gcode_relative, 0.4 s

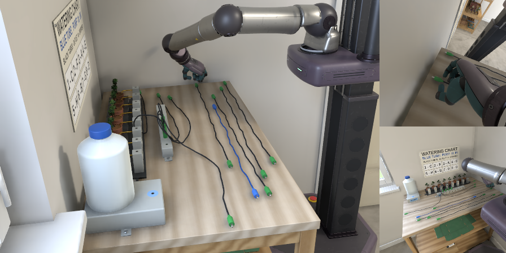R 482 -300 896, 10 -38 -92, -99 0 -10, 11, tips 18 28 106, 17 66 108, 6 43 74, -10 40 66, -21 39 59. Base. Camera 682 1354 1493, -9 -89 -44, -99 13 -5

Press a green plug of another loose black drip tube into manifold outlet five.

G91 G1 X-12.4 Y-10.4 Z-28.1 A-0.2 B0.1 C0.6 S6.9
M100 (thumb) -0.1 5.3 0.0
M100 (index) 1.2 -5.6 0.0
